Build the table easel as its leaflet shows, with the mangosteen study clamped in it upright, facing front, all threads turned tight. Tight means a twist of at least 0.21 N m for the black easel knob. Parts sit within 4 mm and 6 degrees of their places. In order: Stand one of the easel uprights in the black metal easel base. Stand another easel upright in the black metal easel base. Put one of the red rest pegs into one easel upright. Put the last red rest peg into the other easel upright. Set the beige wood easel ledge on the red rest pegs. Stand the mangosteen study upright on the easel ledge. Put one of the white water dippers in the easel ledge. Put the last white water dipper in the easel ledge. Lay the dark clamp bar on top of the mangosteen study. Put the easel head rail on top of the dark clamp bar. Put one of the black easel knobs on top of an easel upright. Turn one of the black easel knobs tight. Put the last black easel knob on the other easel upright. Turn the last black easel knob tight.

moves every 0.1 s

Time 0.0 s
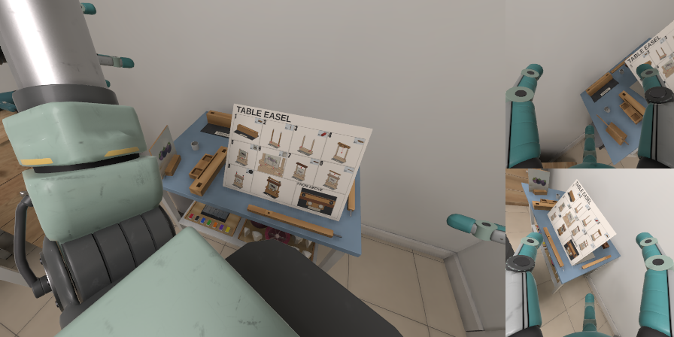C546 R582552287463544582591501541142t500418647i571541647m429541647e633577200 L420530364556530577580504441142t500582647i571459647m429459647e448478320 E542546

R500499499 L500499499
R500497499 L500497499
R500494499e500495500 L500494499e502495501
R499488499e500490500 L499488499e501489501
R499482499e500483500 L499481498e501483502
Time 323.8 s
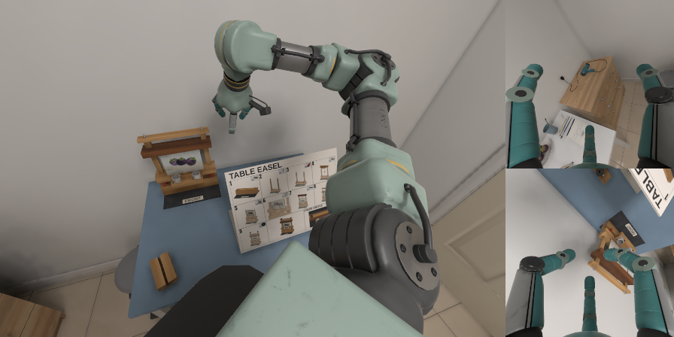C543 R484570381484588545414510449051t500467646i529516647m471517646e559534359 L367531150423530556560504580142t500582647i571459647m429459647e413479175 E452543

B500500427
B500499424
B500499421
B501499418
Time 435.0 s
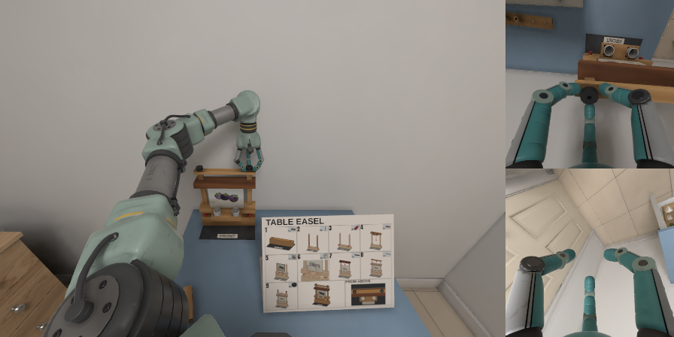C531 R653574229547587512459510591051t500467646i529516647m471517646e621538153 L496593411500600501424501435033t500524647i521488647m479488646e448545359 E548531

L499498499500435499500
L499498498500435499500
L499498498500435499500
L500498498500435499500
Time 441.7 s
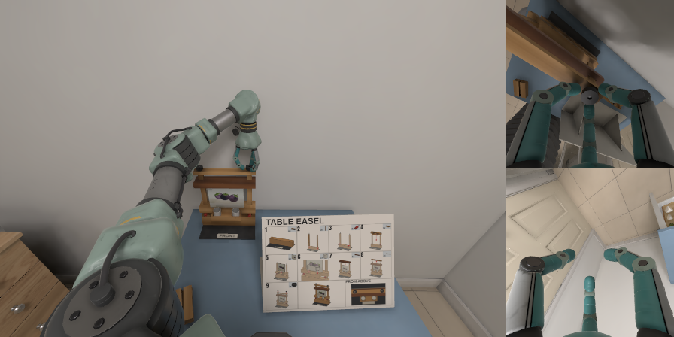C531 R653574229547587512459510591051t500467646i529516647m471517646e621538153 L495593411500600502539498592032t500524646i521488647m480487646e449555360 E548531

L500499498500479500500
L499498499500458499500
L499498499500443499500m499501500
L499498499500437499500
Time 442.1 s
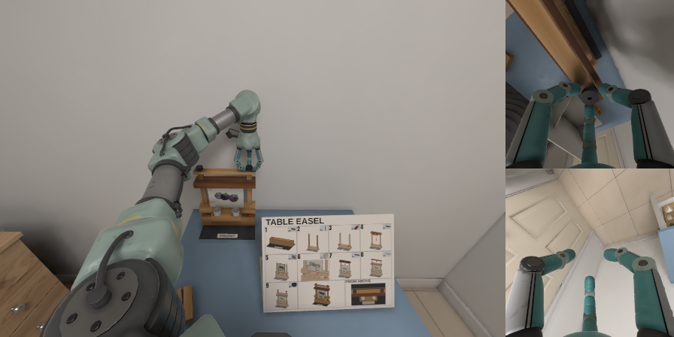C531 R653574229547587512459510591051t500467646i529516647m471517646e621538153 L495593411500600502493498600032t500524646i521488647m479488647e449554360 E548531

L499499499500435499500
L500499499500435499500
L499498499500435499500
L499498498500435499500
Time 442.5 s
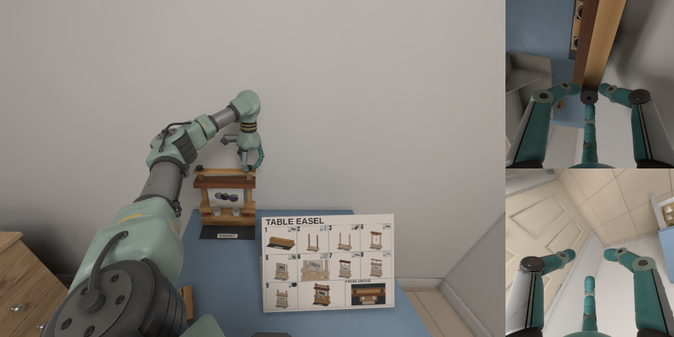C531 R653574229547587512459510591051t500467646i529516647m471517646e621538153 L495593411500600501426499567033t500524646i521488647m479488647e449551360 E548531

L499498498500435499500
L500498498500435499500e502488499
L500498499500435499500
L500498499501435499500
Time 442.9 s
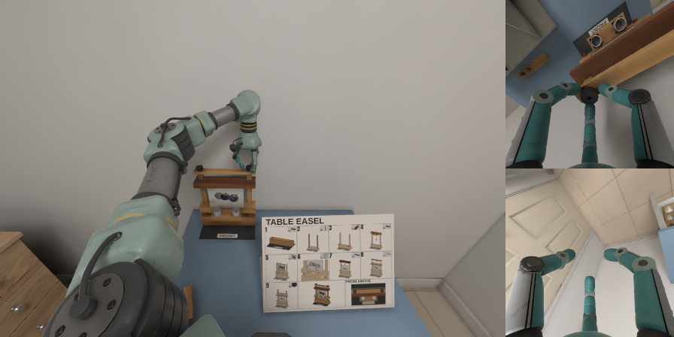C531 R653574229547587512459510591051t500467646i529516647m471517646e621538153 L495593411500600501400500496033t500524646i521488647m479488647e448547360 E548531

L499499499501435499500
L499499498500435499500
L499499499500435499500
L500498499500435499500
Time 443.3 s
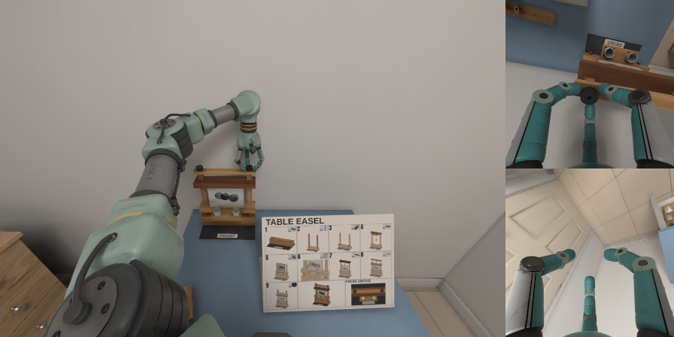C531 R653574229547587512459510591051t500467646i529516647m471517646e621538153 L495593411499600501431501428033t500524646i521488647m479488647e448544359 E548531

L500498499500435499500
L500498498501435499500
L499498498501435499500
L499498498501435499500
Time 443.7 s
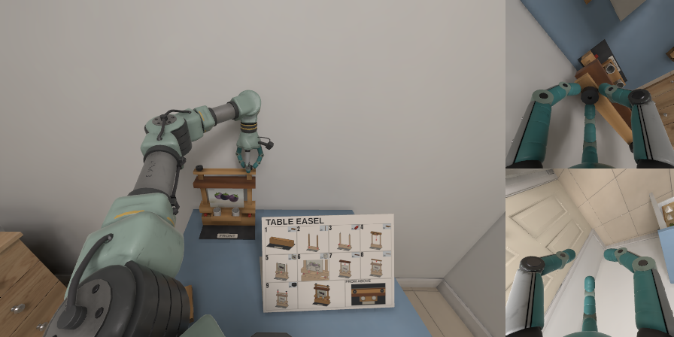C531 R653574229547587512459510591051t500467646i529516647m471517646e621538153 L495593411499600502500502400033t500524646i521488647m479488647e448542359 E548531

L499498499500435498500
L499499499500435498500e504487498
L499499499500435499500
L499498499500438499500
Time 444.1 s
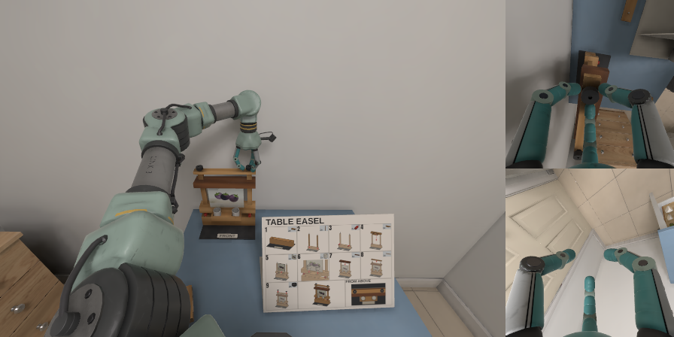C531 R653574229547587512459510591051t500467646i529516647m471517646e621538153 L495593411500600501570501428033t500524646i521488647m479488647e448538358 E548531

L499498498501456499500
L499498499501477500500
L499499498500492500500
Lt500496500i496502500m504502500
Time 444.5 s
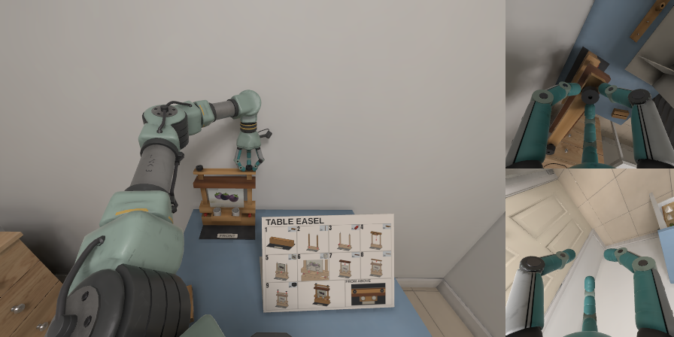C531 R653574229547587512459510591051t500467646i529516647m471517646e621538153 L495593411500600502588501452032t500524646i521488647m479488647e448536357 E548531

L500499499500500500500i496503500
Lt500496500i496503500m504502500
Lt500501500i496503500m505502500
Li499500500m504502500
Lt500498499i498502499m502501499
Lt500494498i493504496m506503496
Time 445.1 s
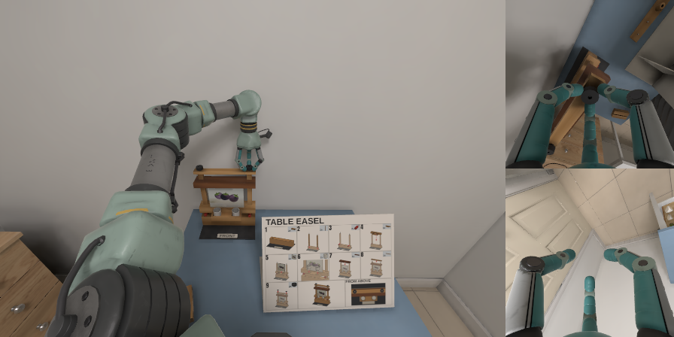C531 R653574229547587512459510591051t500467646i529516647m471517646e621538153 L496593411500600502588501452025t500522646i517490647m483491647e448536358 E548531

hold
L499498498500503500500i494503497m505503497
L499498498500521500500t500495498i493504497m506503497
L499498498500542501500t500494498m508504497
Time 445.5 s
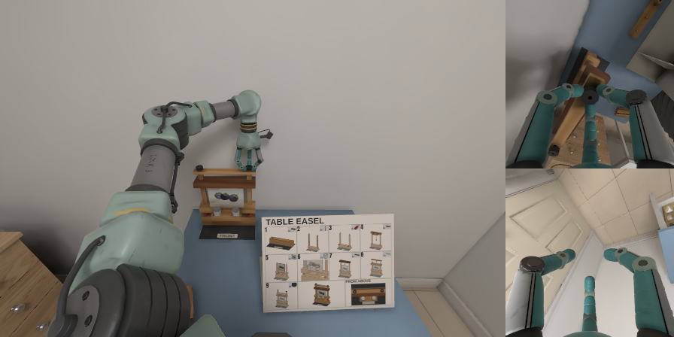C531 R653574229547588511459510591051t500467646i529516647m471517646e621538153 L495593411500600502581501441023t500520646i516490646m483491646e448536357 E548531

L499498499500558501500i493505497
L499498499500564501500m508503497
L499498499500565501500i492506496m509503496
L499498499500566501500t500493498i491506496m510503496
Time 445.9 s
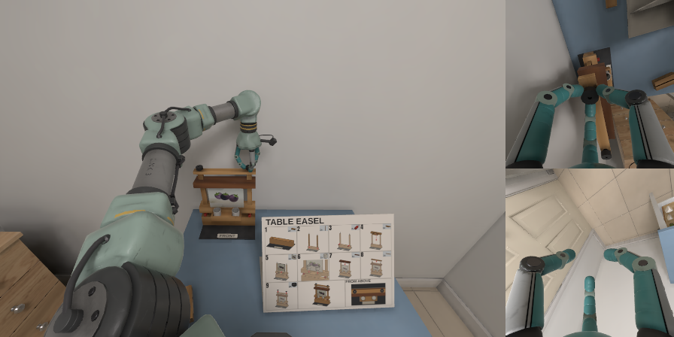C531 R653574229547587512459510591051t500467646i529516647m471517646e621538153 L495593411500600502520502402023t500520646i516490646m483491646e448540358 E548531

L499498499500566501500t500492497i490507495m511504495
L499498498500566501500
L500498498500565501500i489507494m511504495
L500498498500565501500
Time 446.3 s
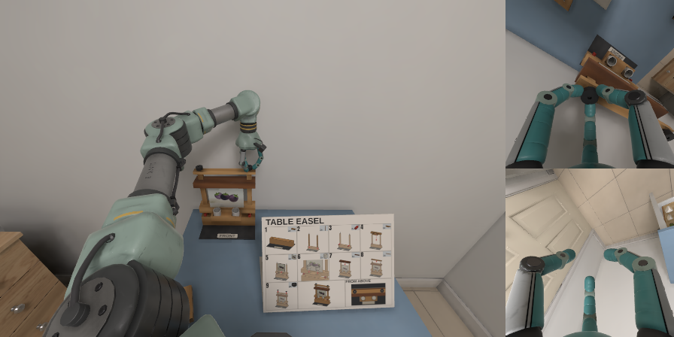C531 R653574229547587512459510591051t500467646i529516647m471517646e621538153 L495593411500600502446501416022t500519646i516490646m484491646e447543359 E548531

L500498499500565501500
L499498499500566501500
L499498499500566501500
L499498498500566501500e504506502
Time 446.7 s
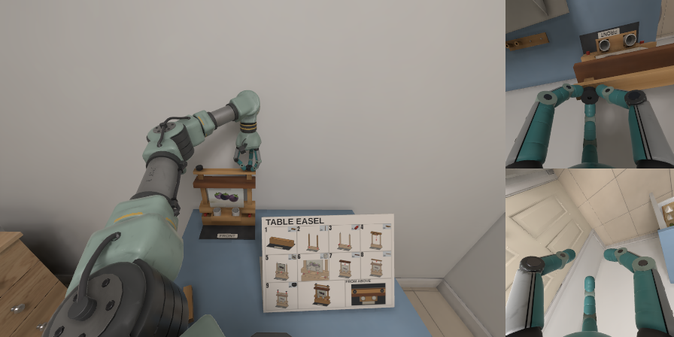C531 R653574229547587512459510591051t500467646i529516647m471517646e621538153 L495593411500600502402500478022t500519646i516490646m483491646e448547359 E548531

L499498498500565501500
L499498498500565501500
L499498499500565501500
L500498499500566501500
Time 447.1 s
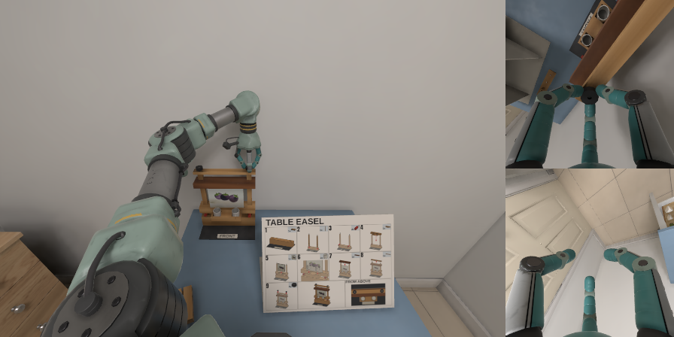C531 R653574229547587512459510591051t500467646i529516647m471517646e621538153 L495594411500600501414499552022t500519646i516490646m483491646e448549360 E548531

L500498499500566501500m512503495
L500498498500566501500
L499498498501566501500
L499498498501566501500
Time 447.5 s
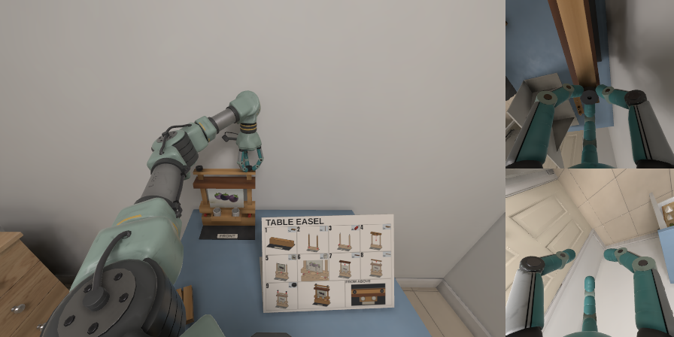C531 R653574229547587512459510591051t500467646i529516647m471517646e621538153 L495594411500600501476499597022t500519646i516490646m484491646e449552360 E548531

L499498498500565501500
L499498499500562501500
L500498499500544501500
Li491507495m511502496
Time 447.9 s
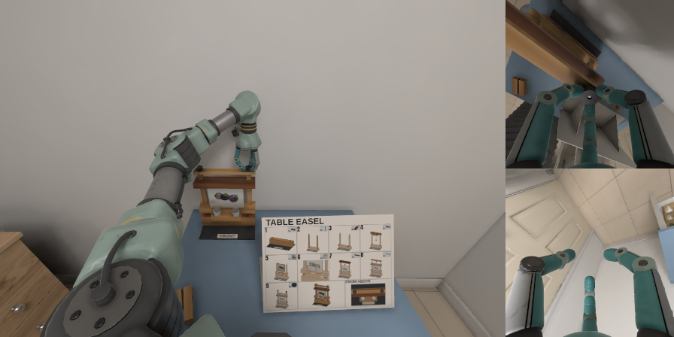C531 R653574229547587512459510591051t500467646i529516647m471517646e621538153 L495594411500600502539499592022t500519646i516490646m484491646e450555360 E548531

L500498498500508500500t500495498i493506497m508501497
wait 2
Li492506496
Lt500497499i496503498m504501499
Lt500499500i499500500m500501500
Lt500502500i501499500m499499500
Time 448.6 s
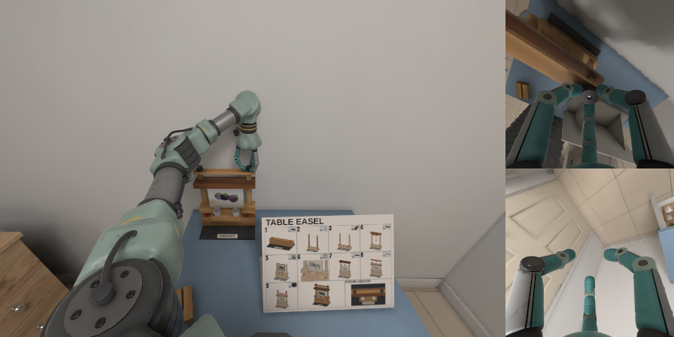C531 R653574229547587512459510591051t500467646i529516647m471517646e621538153 L495594411500600501542499591024t500520647i517489647m483490647e450556361 E548531

L499498499t500503500i503499500m498498500
Lt500504500i503498500m497498500
hold
Lt500501500i502499500
hold
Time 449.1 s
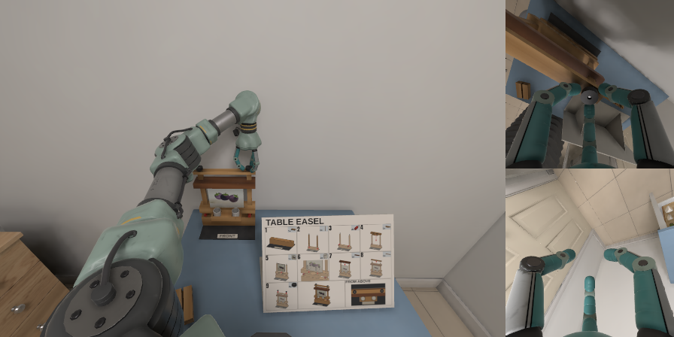C531 R653574229547587512459510591051t500467646i529516647m471517646e621538153 L495593411500600501542499591032t500524647i521488647m480488647e450556361 E548531

Lt500501500m499500500
L499500499
L499500499501488500500
L499500499501468499500
L499499499500449499500
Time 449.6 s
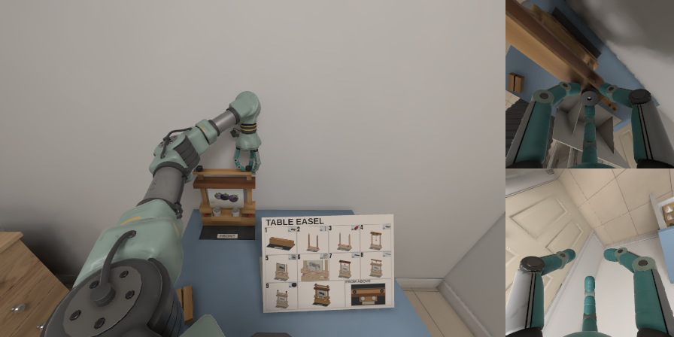C531 R653574229547587512459510591051t500467646i529516647m471517646e621538153 L495594411500600502523498597033t500525647i521488647m479488647e449555360 E548531

L499498499500438499500
L500498499500435499500
L500498498500435499500
L500498498500435498500
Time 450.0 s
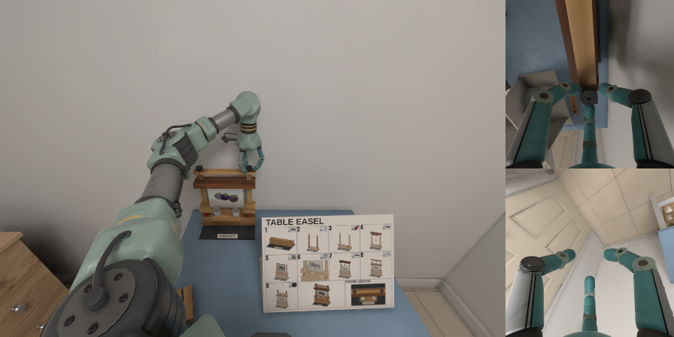C531 R653574229547587512459510591051t500467646i529516647m471517646e621538153 L495594411500600502450498586033t500525647i521488647m479488647e449552360 E548531

L499498498500435498500
L499499499500434499500
L499499499500434499500e502488499
L500499499500434499500
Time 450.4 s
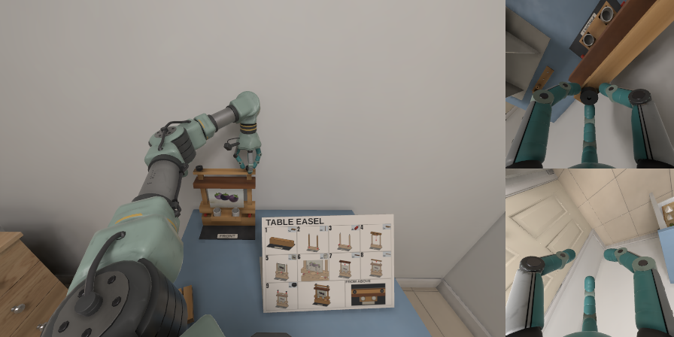C531 R653574229547587512459510591051t500467646i529516647m471517646e621538153 L495594411500600502404499526033t500525647i521488647m479488647e448549360 E548531

L500498499500435499500
L499498499500435499500
L499498499500435499500
L499498498501435499500
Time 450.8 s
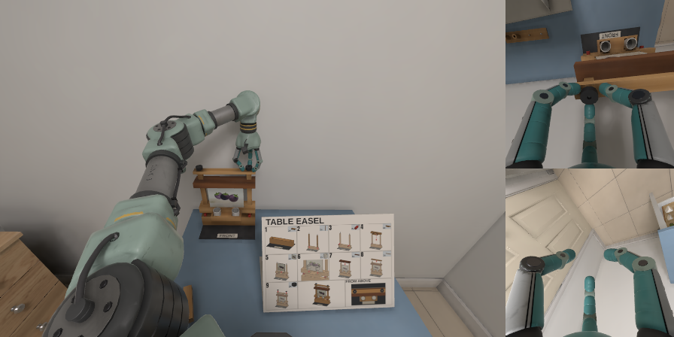C531 R653574229547587512459510591051t500467646i529516647m471517646e621537153 L495593411500600501412500452033t500525647i521488647m479488647e448546359 E548531

L500498498501434498500
L500498498501434498500
L499499499500434498500
L499498499500435499500
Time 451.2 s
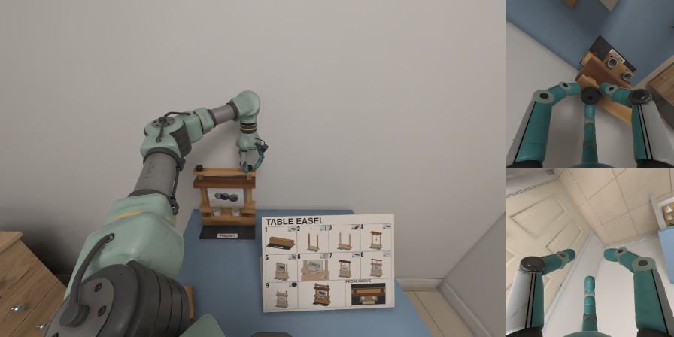C531 R653574229547587512459510591051t500467646i529516647m471517646e621537153 L495594411500600502471502404033t500525647i521488647m479488647e447543359 E548531

L499498499500435499500
L500498499500435499500
L500499499500435498500
L499499498500434498500e504488499
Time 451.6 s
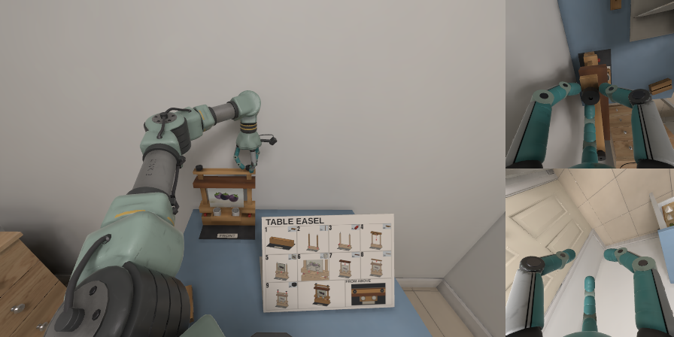C531 R653574229547587512459510591051t500467646i529516647m471517646e621537153 L495593411500600502546502411033t500525647i521488647m479488647e448540358 E548531

L499498498500434498500
L499498498500446499500
L499498499500467499500
L499499499500486500500
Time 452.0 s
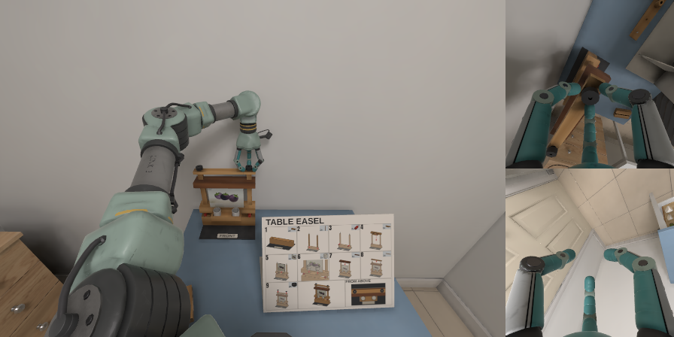C531 R653574229547587512459510591051t500467646i529516647m471517646e621538153 L495594411500600502587501450033t500525647i521488647m479488647e448537358 E548531

hold
Lt500495500i495503500m505503500
hold
Lt500495500i495503500
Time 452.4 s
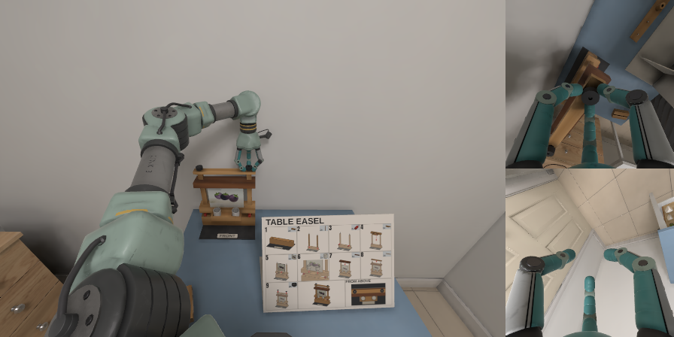C531 R653574229547587512459510591051t500467646i529516647m471517646e621538153 L495594411500600502587501452026t500521647i517490647m482489647e448537358 E548531

Lt500499500i494503500m501501500
Li497502499
Lt500495498i495503497m506504497
Lt500492497i492505495m511506495
hold
L500498498500511500500m509505496
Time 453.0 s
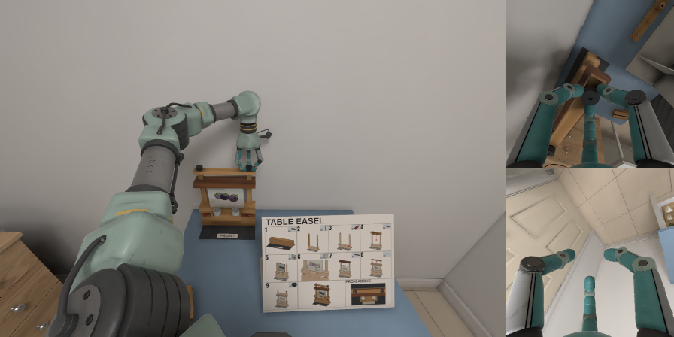C531 R653574229547587512459510591051t500467646i529516647m471517646e621538153 L495594411500600502587501451023t500521647i516491647m483490647e448537358 E548531

L500498498500532501500
L500498499501551501500
L499498499500562501500
L499498499500565501500
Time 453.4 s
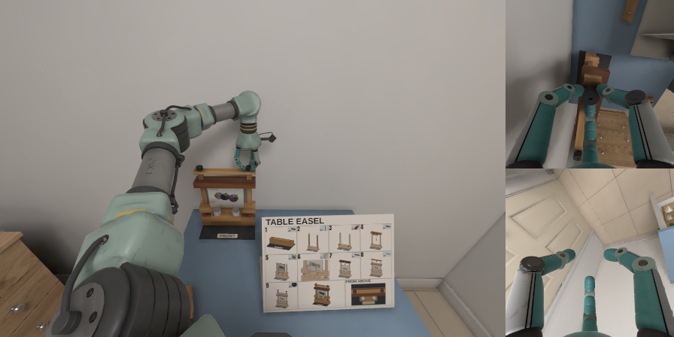C531 R653574229547587512459510591051t500467646i529516647m471517646e621538153 L495594411500600502555502417023t500520647i515491647m483491647e448539358 E548531

L499498499500565501500t500492497i492506496m510505496
L499498498500565501500t500491496i491506495m511506495
L499498498500565501500t500490496i489507494m513506494
L499498498500566501500
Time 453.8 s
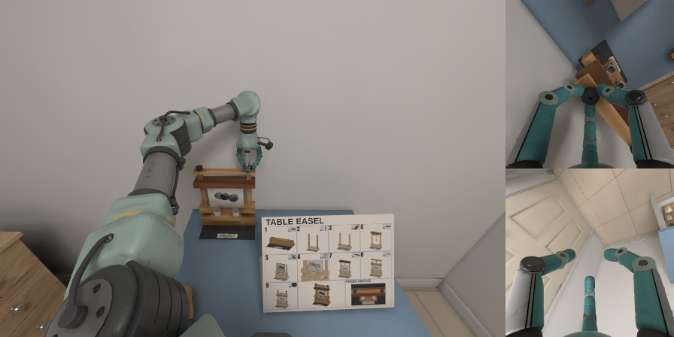C531 R653574229547587512459510591051t500467646i529516647m471517646e621538153 L495594411500600502482502402022t500520647i515491647m483491647e447543359 E548531

L499498499500566501500
L499498499500566501500e505504502
L499498499500566501500
L500498498500565501500
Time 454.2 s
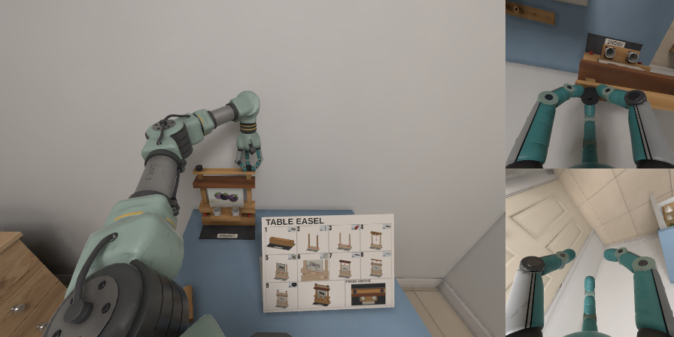C531 R653574229547587512459510591051t500467646i529516647m471517646e621538153 L495594411500600502418501443022t500520647i515491647m483490647e447545359 E548531

L500498498501565501500
L499498498501566501500
L499498499500566501500
L499498499500566502500
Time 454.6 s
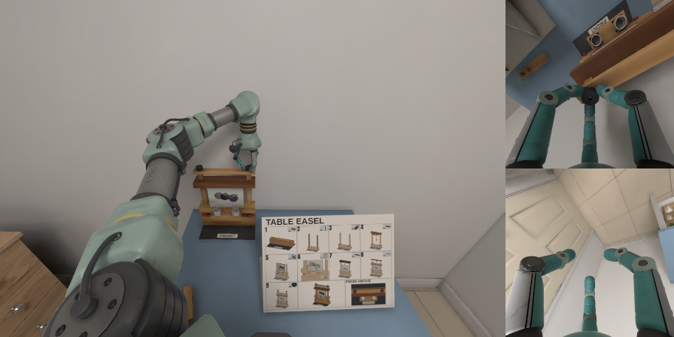C531 R653574229547587512459510591051t500467646i529516647m471517646e621538153 L495594411500600502401500517022t500520647i515491647m483490647e447548359 E548531

L499498499500565502500
L500498498501565501500
L500497498500566501500
L499498498500566501500
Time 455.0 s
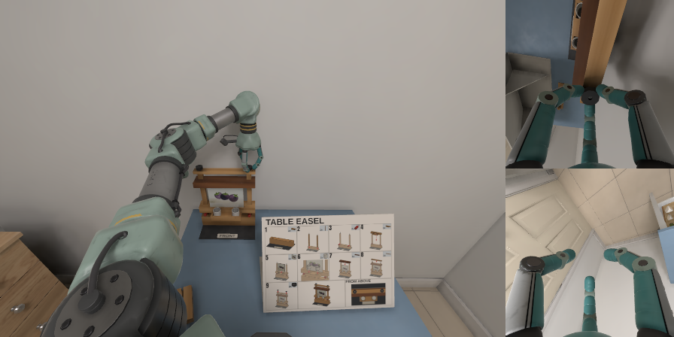C531 R653574229547587512459510591051t500467646i529516647m471517646e621538153 L495594411500600502441499581022t500520647i515491647m483490647e448551360 E548531

L499498499500566501500
L500498499500565501500
L500497499501565501500
L500497498501554501500
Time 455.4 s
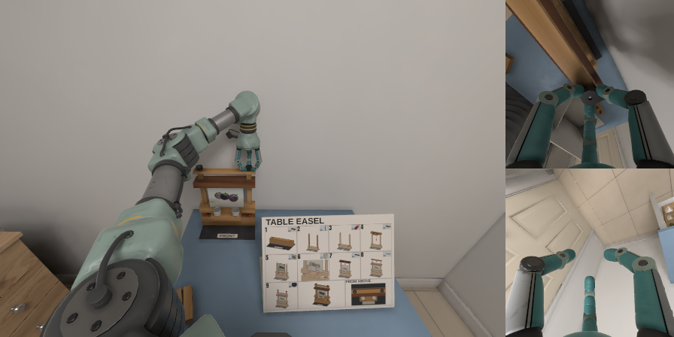C531 R653574229547587512459510591051t500467646i529516647m471517646e621538153 L495594411500600501514499599022t500520647i515491647m483490647e449554360 E548531

L500497498501534501500
Lt500492497i492507495m511505495
Lt500494497i493506496m509504496
hold
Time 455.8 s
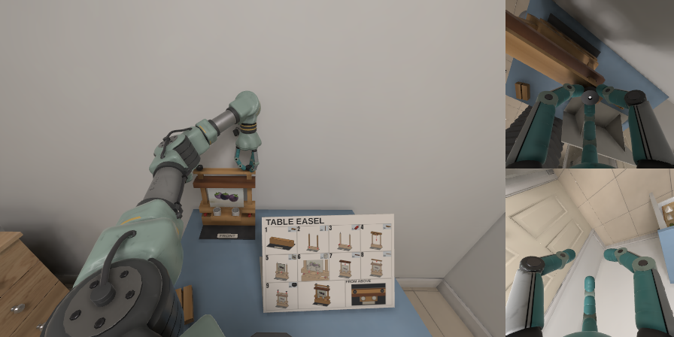C531 R653574229547587511459510591051t500467646i529516647m471517646e621538153 L495594411500600502542498591023t500520647i516491647m484490647e449555360 E548531

hold
Lt500497499i496503498m505502498
Lt500499500i499500500m501500500
Lt500501500i501499500m499499500
Lt500502500i502499500m497499500
Lt500504500i503498500m497498500
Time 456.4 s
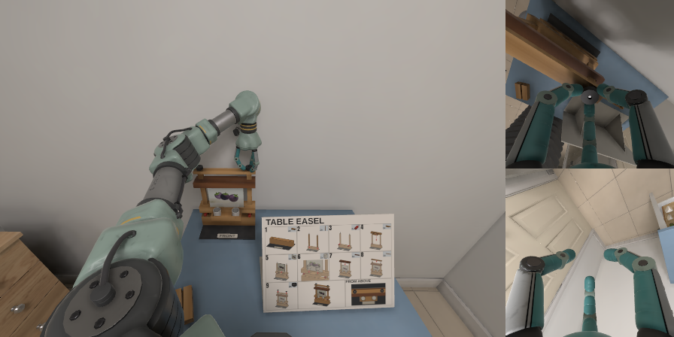C531 R653574229547587512459510591051t500467646i529516647m471517646e621538153 L495593411500600502542498591026t500522647i518489647m482489647e449555360 E548531

Lt500504500i503498500m497498500
Lt500502500i503498500m497498500
L499499499
Li501500499m499500499
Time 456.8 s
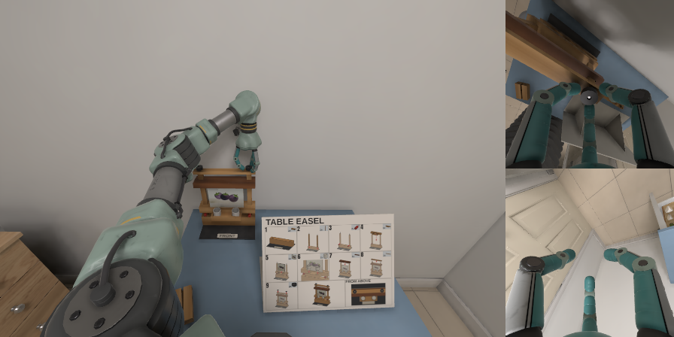C531 R653574229547587512459510591051t500467646i529516647m471517646e621538153 L495593411500600502542498591034t500525647i521488647m478487647e450555360 E548531

hold
L499499498
L499499498499500500500
L500499498499488499500
L500499499499467499500
L500499499500448499500
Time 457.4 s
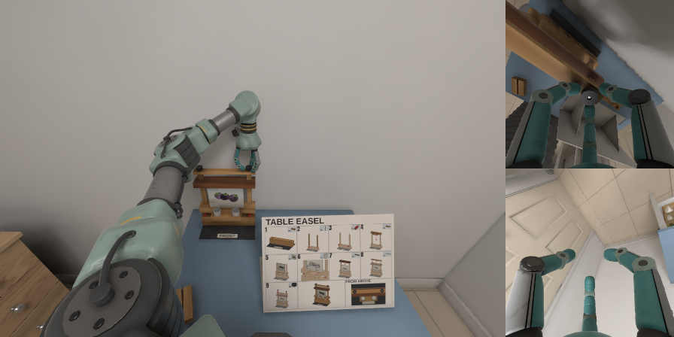C531 R653574229547587512459510591051t500467646i529516647m471517646e621538153 L495594411500600501530499595034t500525647i521488646m479487646e450555360 E548531

L499499499500437499500
L499498498500434499500
L499498498500433499500
L499498498500433499500
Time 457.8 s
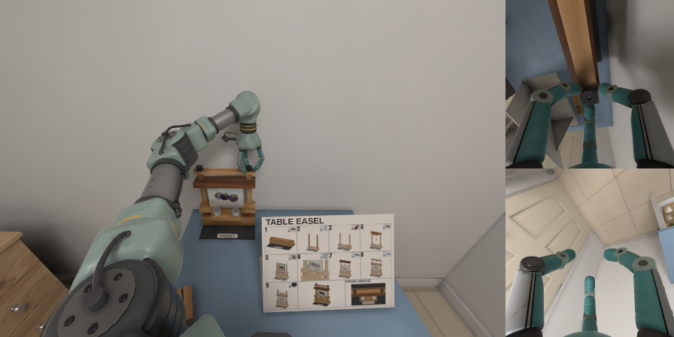C531 R653574229547587512459510591051t500467646i529516647m471517646e621538153 L495594411500600501456499590034t500525647i521488646m479487646e448552360 E548531

L499498499500433499500
L500498499500433499500
L500499499500432499500
L500499499500432499500e502488499
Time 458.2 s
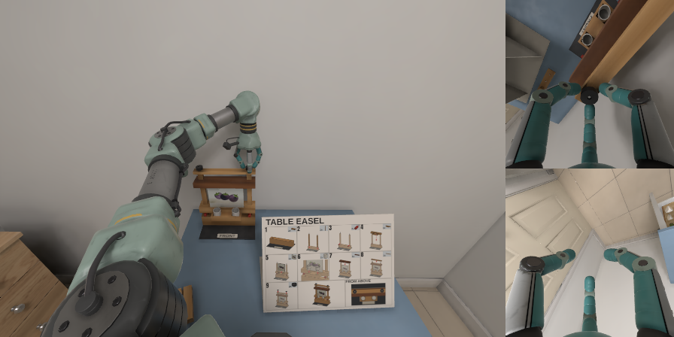C531 R653574229547587512459510591051t500467646i529516647m471517646e621538153 L495594411500600502405500532034t500525647i521488646m479487646e448549360 E548531

L499498499500433499500
L499498499500433499500
L499498498500433499500
L500498498500433499500
